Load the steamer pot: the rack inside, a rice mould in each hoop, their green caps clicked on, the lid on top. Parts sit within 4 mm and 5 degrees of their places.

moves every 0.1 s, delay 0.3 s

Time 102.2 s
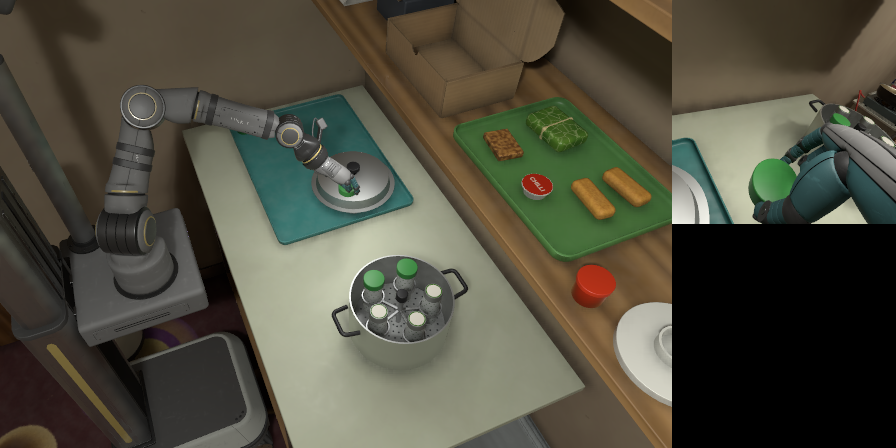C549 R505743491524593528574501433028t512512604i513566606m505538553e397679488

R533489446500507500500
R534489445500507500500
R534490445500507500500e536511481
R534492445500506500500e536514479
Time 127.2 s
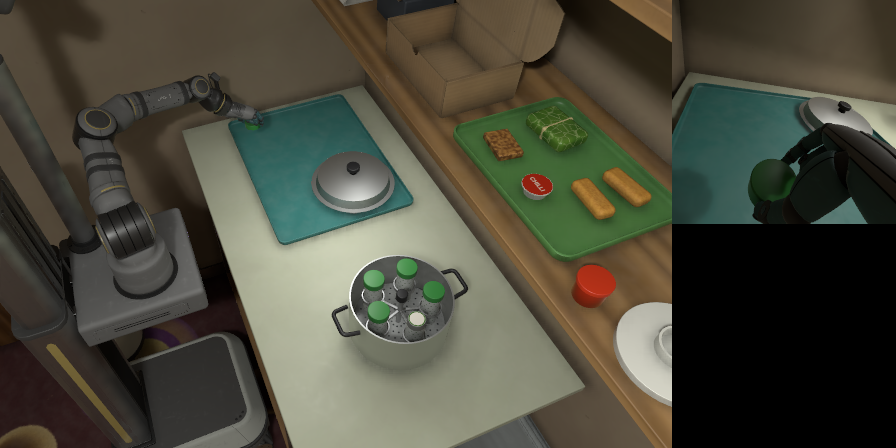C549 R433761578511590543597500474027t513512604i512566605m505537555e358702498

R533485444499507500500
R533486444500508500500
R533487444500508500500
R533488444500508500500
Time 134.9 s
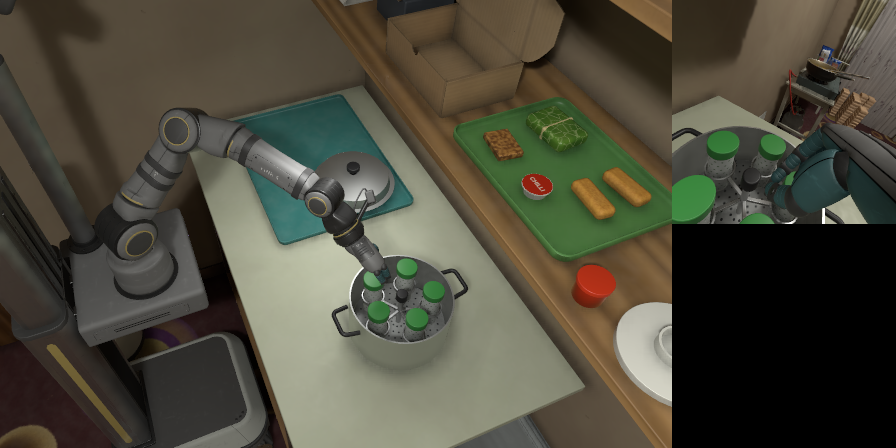C549 R523736424538591516540500408000t513532602i514543603m505537561e422678469

R494519507
R497521503i499504501m500500502
R499520501m500500501
R500519500
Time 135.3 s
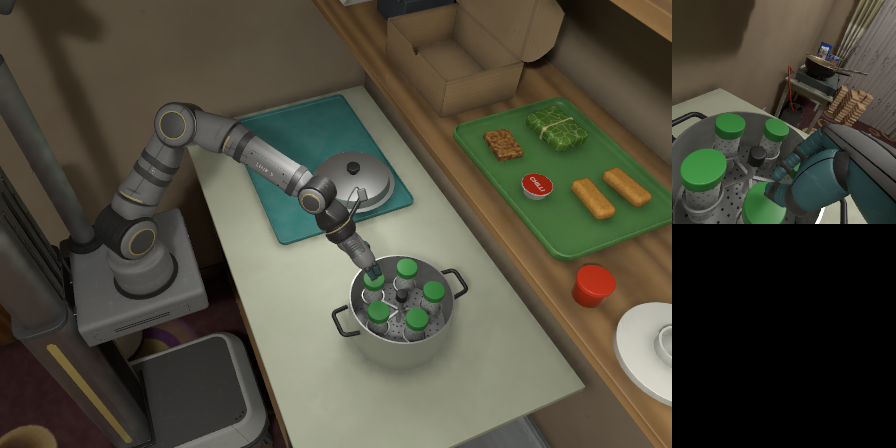C549 R519741428537591516539500408000t513530604i514548604m505536561e419678473

R501516500
R500514500t499500500
R501513500t499506499i500496499m500500499
Rt499511497i501491497m500500497
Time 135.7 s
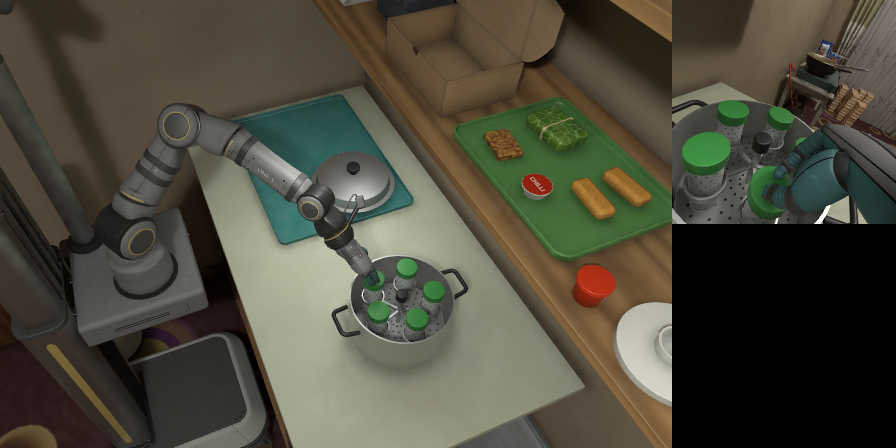C549 R518746429538591516539500408003t514528604i513550605m505536562e420680474

Rt499513496i501488496
Rm500500497
Ri501495498m500500497
hold
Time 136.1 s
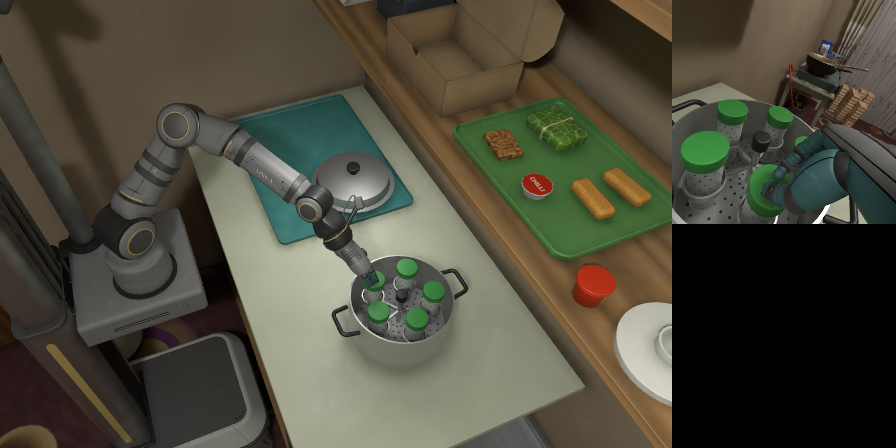C549 R518747429539591516539500408000t516529604i514549604m505537561e420680474

R502510500t497506498
R502504500t496503499i500500501m500499500
R502496499t495496501i499505502m500499503
R503483496t495492502i498509503m500500504
R503472489500501501500t496492502i498509502
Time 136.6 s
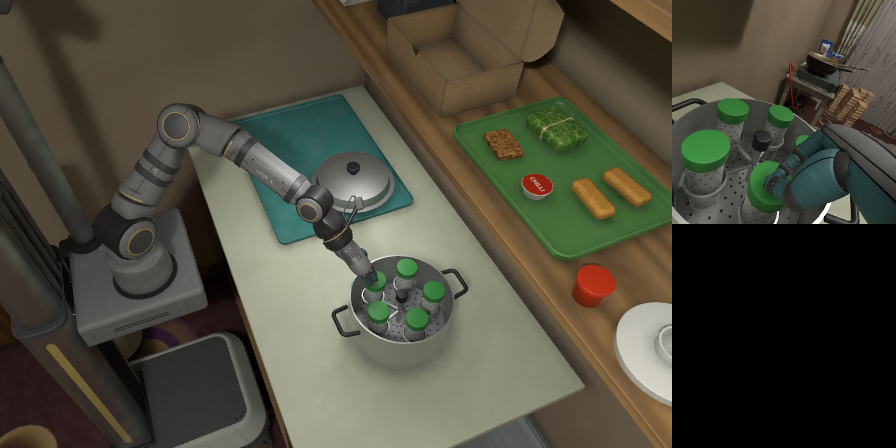C549 R518747429538591516539500408000t518535602i515542602m505537557e420680474

R502469477499503501500m500500502
R502478466499505502500m500500502
R503491459499506502500
R504504458500506502500
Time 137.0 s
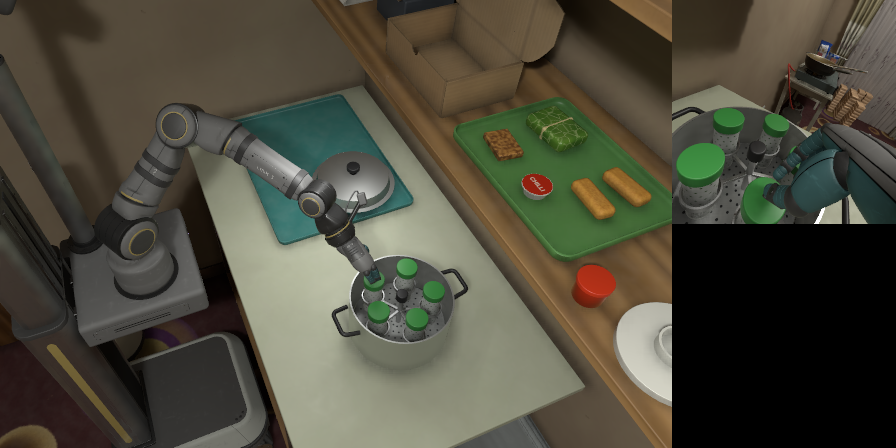C549 R519741427537592516538500408003t513528604i513551605m505536561e419679473

R503516467
R502524478500502501500
R501525490
R500521496
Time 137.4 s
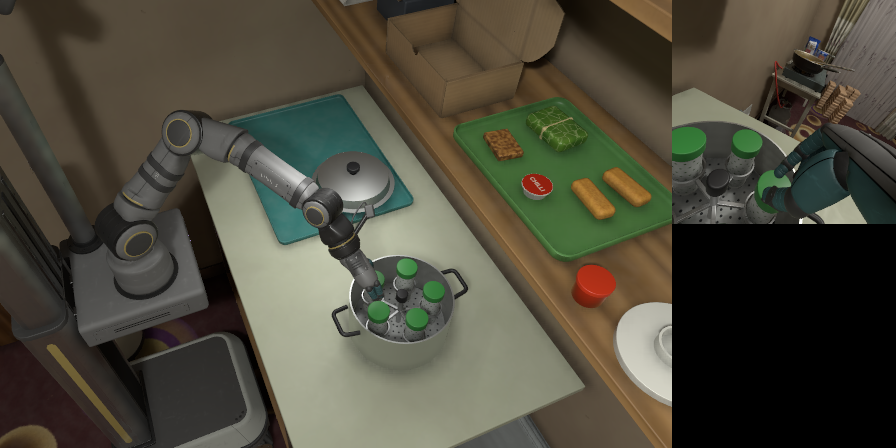C549 R520738412536593512532501405006t513526604i513552605m505536563e424679468

R500518499
R500515500
R500515501
Rt499501500
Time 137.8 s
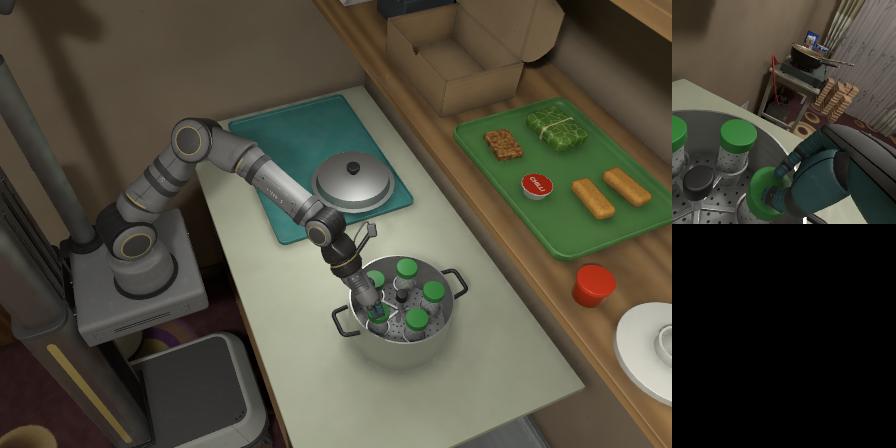C549 R520746408535593512531500405006t513526604i513552605m505536563e428682465

R501514501t499506499i500495499m500500499
Rt499511497i501490497m500500497
Rt500514496i502488496
Rt499513496m500500497
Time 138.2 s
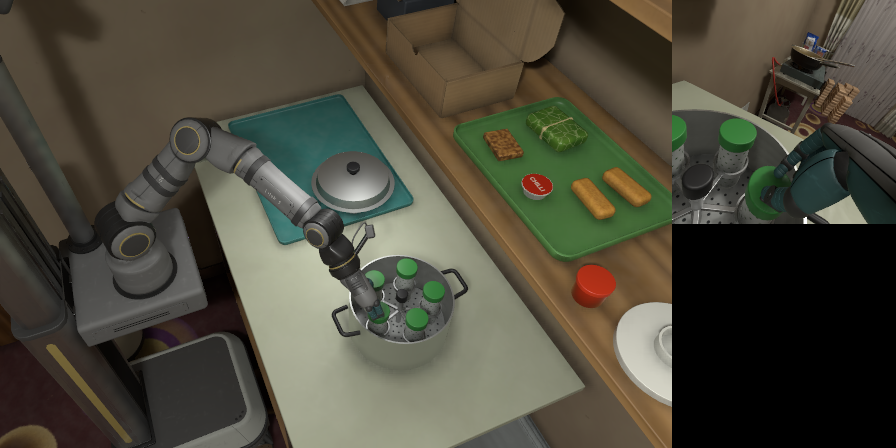C549 R520747408537592512531500405006t514526604i513552605m505536563e428681465

Rm500500497
Rt496505499
Ri500498500
R502506500t495502500i499500501m500500499
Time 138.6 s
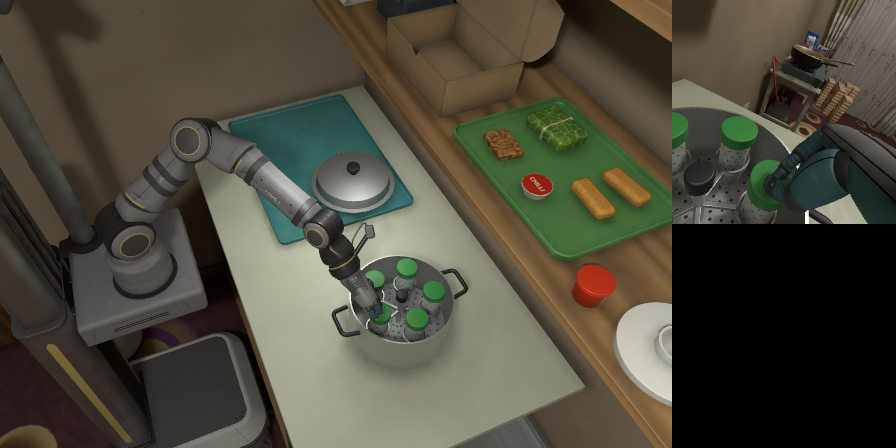C549 R520747409536592512531500405000t518535602i515543602m506536560e428682465

R502499500t495497501i499505502m500500502
R505488499t494491502i498510503m500501503
R509474498499501501500t495490502i498511503
R518468496499502500500m500500502
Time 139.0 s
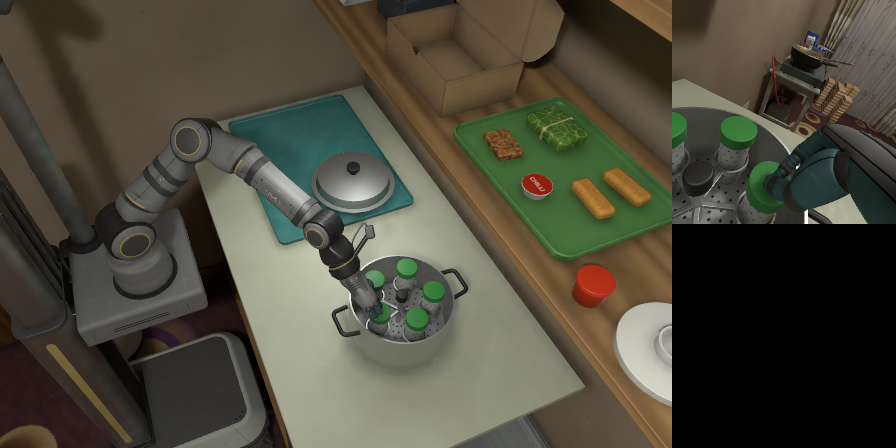C549 R520747409536592512531500405000t518535602i515542602m506536557e428682465

R529473493500504500500m500500502
R539487491500505500500
R543501490500506500500
R536515492500505499500
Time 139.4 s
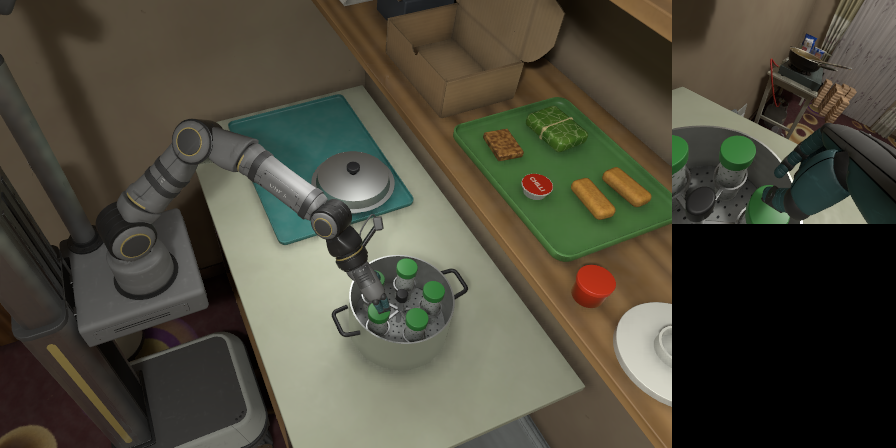C549 R523740408535593511530500405006t513526604i513553605m506537560e429682465

R524524495
R512525498500501499500
R505523499
R502519500
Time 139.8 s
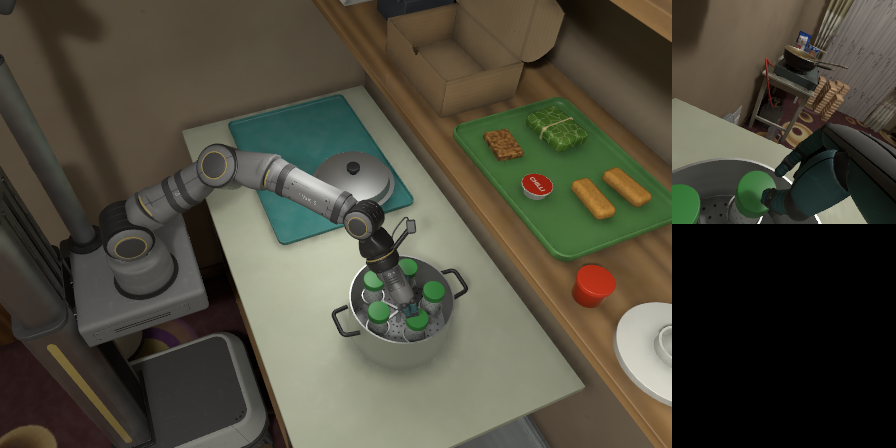C549 R538740405536593509523500403008t512525604i513554605m506537562e440693458

R500517500
R500518500
hold
Rt499501500i500499500
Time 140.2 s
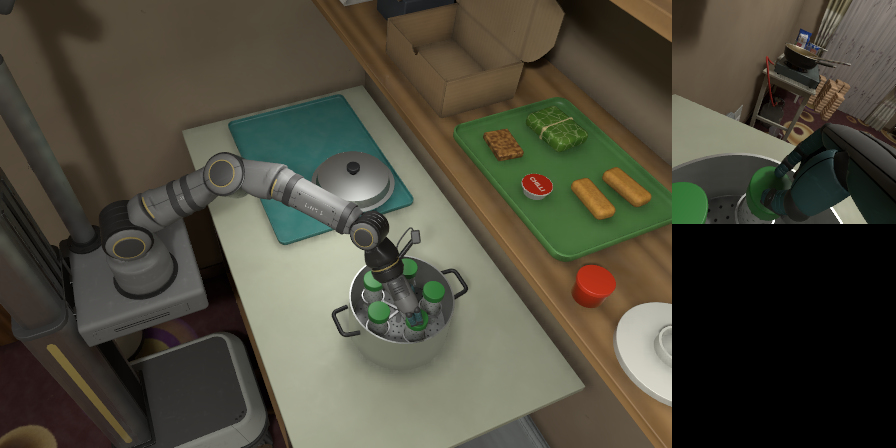C549 R540746404537593508522500403009t513524604i513553605m506537562e443698457

Rt499506499i500494499m500499499
Rt500511498i501489497m500500497
Rt499513497i501488496
R502512501t499511497i501490497
